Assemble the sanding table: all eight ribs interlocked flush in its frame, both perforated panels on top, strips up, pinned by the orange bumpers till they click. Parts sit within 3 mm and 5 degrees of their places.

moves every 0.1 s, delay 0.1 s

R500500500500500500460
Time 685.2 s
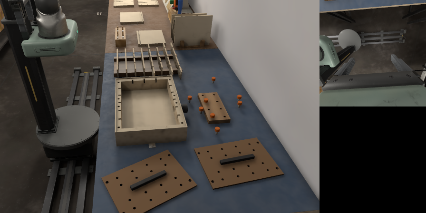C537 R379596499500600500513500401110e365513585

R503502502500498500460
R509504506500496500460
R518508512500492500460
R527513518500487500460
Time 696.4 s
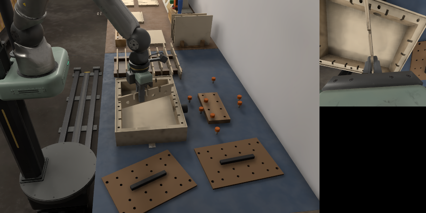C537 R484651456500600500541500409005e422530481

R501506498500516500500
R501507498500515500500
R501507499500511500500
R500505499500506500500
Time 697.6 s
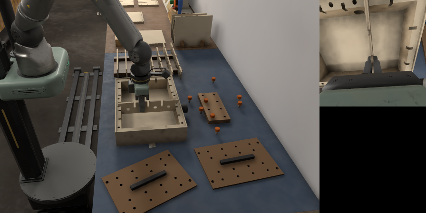C537 R484662455500600500511500401005e429536480

R500507500
R500502501
R500502502
hold
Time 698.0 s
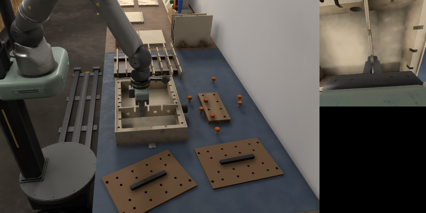C537 R484665454500600500511500401005e431538479

R500502503
R500502504
R499502504
hold
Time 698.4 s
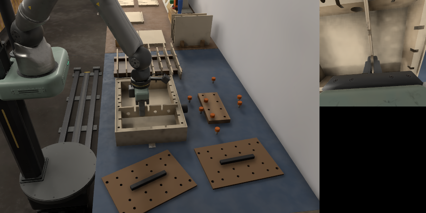C537 R484666455500600500511500401005e431538480

R499501502
R500502501500500500500
R500503500
hold
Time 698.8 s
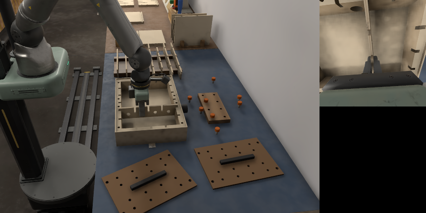C537 R484666455500600500511500401005e431538480

R500501500
hold
hold
R500503500
R500506500
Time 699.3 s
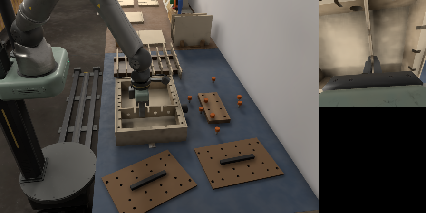C537 R484667455500600500511500401005e432539479

R500506500
R500504500500500500519
hold
hold
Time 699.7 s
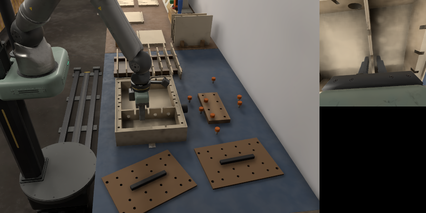C537 R484669455500600500511500401024e433540479

hold
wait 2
R500493500
R500484500
R500473501500499500500
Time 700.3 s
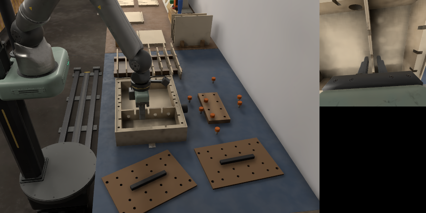C537 R484667455500600500511500401024e432539479

R500465505500498500500
R502466513500494500500
R504474523500490500500
R506486532500487500500
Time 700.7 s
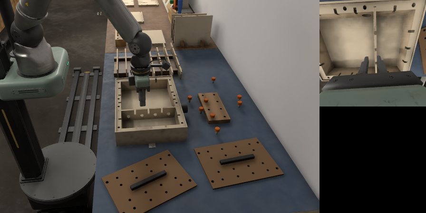C537 R485653459501600500517500402024e425532483

R506494537500484500500
R507499540500482500500
R507501540500482500500
R507501541500483501500
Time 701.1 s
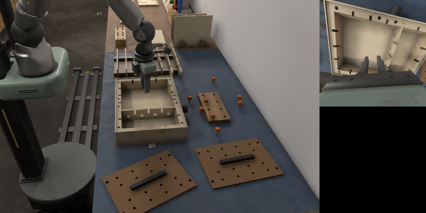C537 R488651476501600500541499409024e424529489

R507500541500483501500
R507500541500482500500
R507501540501483500500
R507501540501483500500
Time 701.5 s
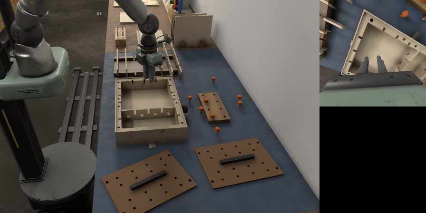C537 R491651494500600500564500424024e426529495

R507501540500482500500
R506500540500482500500
R507500541500483500500
R507501540500483500500
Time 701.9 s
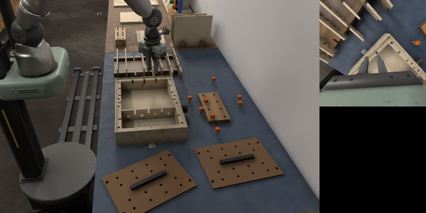C537 R494651512500600500583500444024e429530500

R507501540500483500500
R507500540500483500500
R507500541500482500500
R507501540500482500500
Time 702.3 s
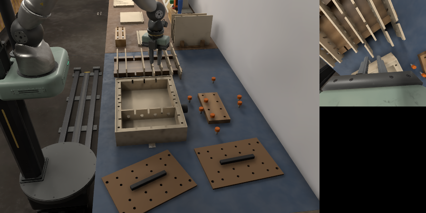C537 R497651530500600500595500468024e433533506

R507501540501483500500
R506501541501483500500
R507501539500483499500
R506504535500485499500
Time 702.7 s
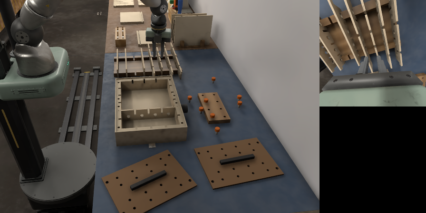C537 R501652548500600500600500494024e437537512

R505508528500488500500
R503508517500492500500
R501507508
R500503503500499500500
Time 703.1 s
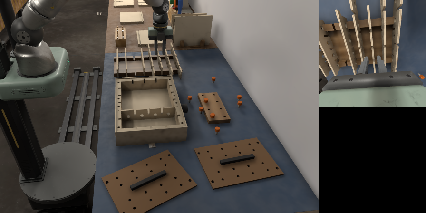C537 R502655558500600500599500510024e442542518

hold
R500500500
hold
hold
R500506500
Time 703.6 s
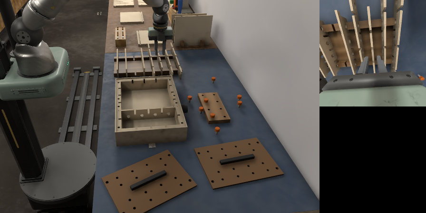C537 R503655559500600500599500511024e442543518

R500513500
R501520500
R501524500
R500525500
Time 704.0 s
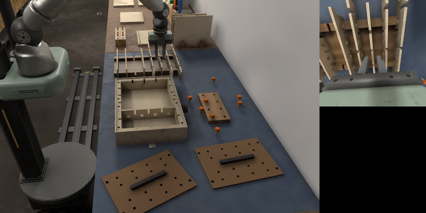C537 R503662559500600500599500511024e445545519

R500522500
R500516500
R500509500
hold
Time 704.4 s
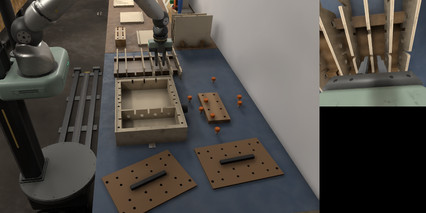C537 R503670559500600500599500511024e448550520

hold
R500500500500500500476
hold
hold
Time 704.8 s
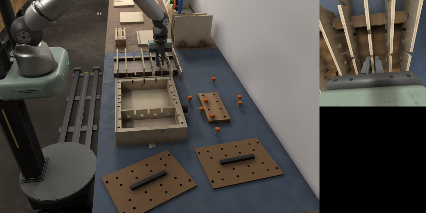C537 R503671559500600500599500511005e449551521

hold
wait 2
R501493500
R500484500
R500471499
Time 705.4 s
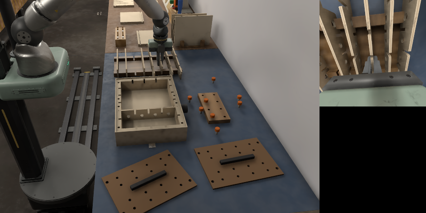C537 R503669559500600500599500511005e448550520

R499462498500501500500
R498461493500505500500
R496467485500509500500
R494479478501513500500
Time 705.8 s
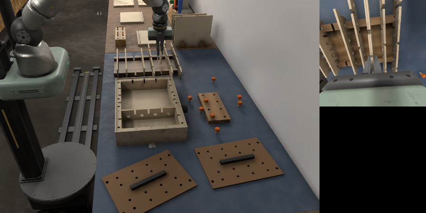C537 R502653557501600500600499505005e442542518

R492489472500516500500
R492496469500517501500
R492499468500517501500
R492501468500518500500
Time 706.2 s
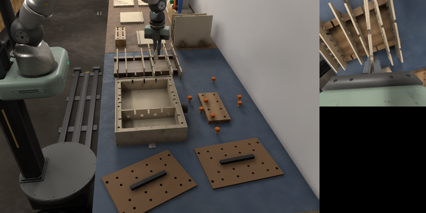C537 R499648544500600500598500481005e435535513

R492501468500518500500
R492500469500518500500
R491501468500518500500
R492500469499518500500
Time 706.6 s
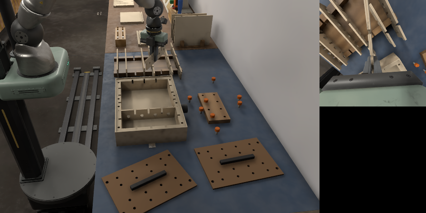C537 R495649530500600500589500454005e430531509

R492500468500518501500
R492501468500517500500
R492501468500518500500
R491500469500518500500
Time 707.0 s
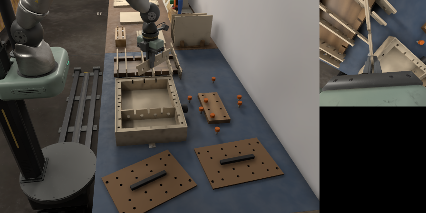C537 R491649516500600500573500432005e427529505

R491500469500518500500
R492501469500518500500
R492501468499518500500
R492500468499517500500
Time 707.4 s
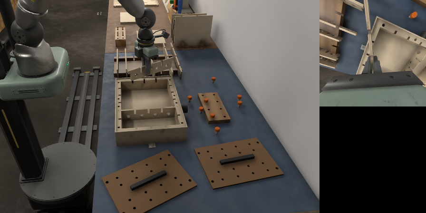C537 R487650502500600500551500414005e424527501

R492500469500517500500
R492502468500518500500
R492503469500518500500
R493507474500515500500
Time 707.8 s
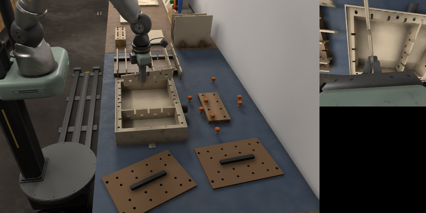C537 R484650487500600500526500403005e422526498

R494511480500511500500
R497510488500507500500
R499508495
hold
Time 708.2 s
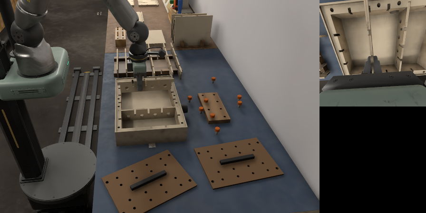C537 R482654480500600500511500401005e423527495

hold
hold
R500500500
R500500500500501500500
hold
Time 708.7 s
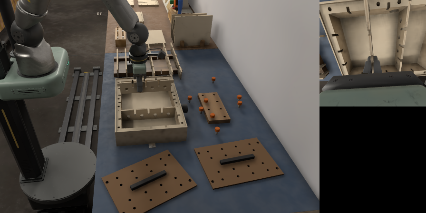C537 R481655480500600500511500401005e424528494

hold
R500510500
R501521500
R501524499
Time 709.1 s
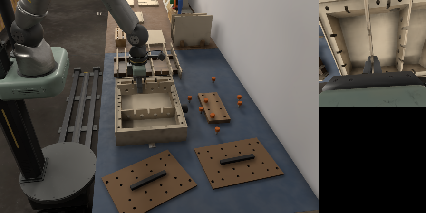C537 R481658480500600500510500401005e425529494

R500521498
R500515499
R500508500
R500502501
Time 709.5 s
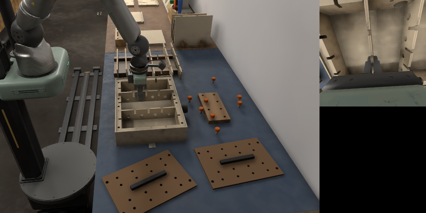C537 R482666479500600500510500401005e431533492

R500502502
hold
R500502503
R499502504
hold
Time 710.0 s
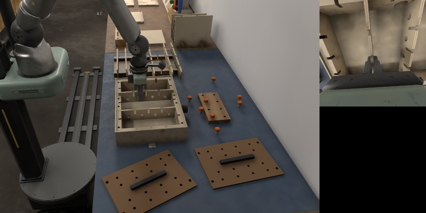C537 R482666480500600500510500401005e431533493

hold
R500501502
R500502501
R500503500
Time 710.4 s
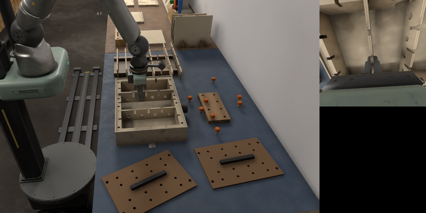C537 R482666480500600500511500401005e431534493

R500502500
hold
R500500500
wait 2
R500503500
R500506500
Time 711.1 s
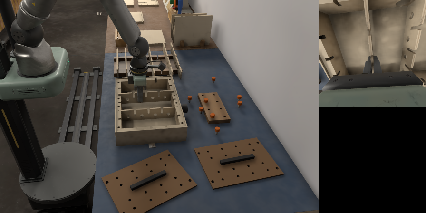C537 R482667480500600500510500401005e432534492

R500506500
R500504500500500500519
hold
hold
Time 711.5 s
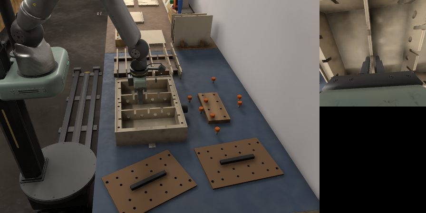C537 R482670480500600500510500401024e433535492

hold
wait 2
R500493500
R500484500
R500473501500499500500
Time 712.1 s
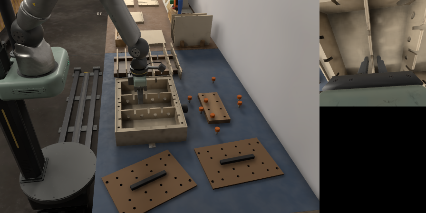C537 R482667480500600500510500401024e432535492

R502465503500498500500
R505466510500494500500
R509473518500490500500
R513485525500487500500
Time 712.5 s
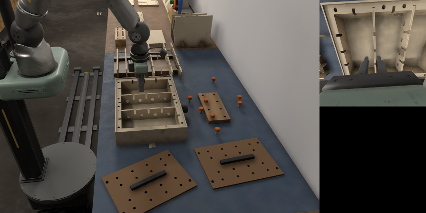C537 R483653483501600500517500401024e424528495

R515494529500484501500
R516499531500482501500
R516501532500482500500
R516501532500483500500
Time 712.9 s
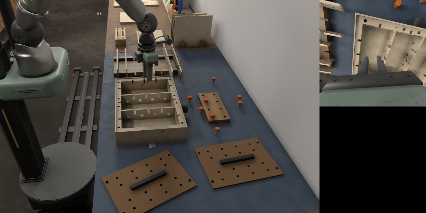C537 R490651496500600500541500409024e425528499

R516501532500483500500
R517501532500482500500
R517500531500483500500
R516501531501483500500
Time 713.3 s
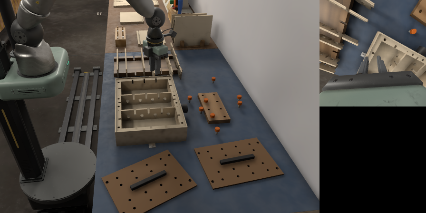C537 R497651510500600499564500423024e430531503

R515501531501483499500e512509504
R516501532500482499500e512510505
R516500532500482500500
R516500532500483500500
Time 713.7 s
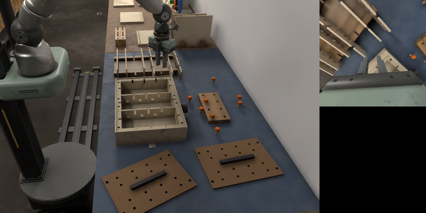C537 R504651524500600500583500444024e435535506

R516501531500483500500
R516501532500483500500
R516501532500482500500
R516500532500482500500
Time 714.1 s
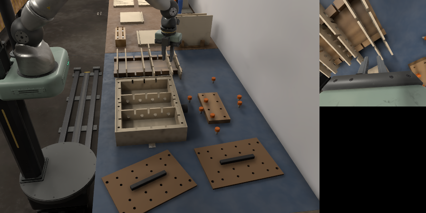C537 R512651538500600500595500467024e442541510

R517501531500483499500
R516501531501483499500
R515501530500483500500
R514504528500485500500
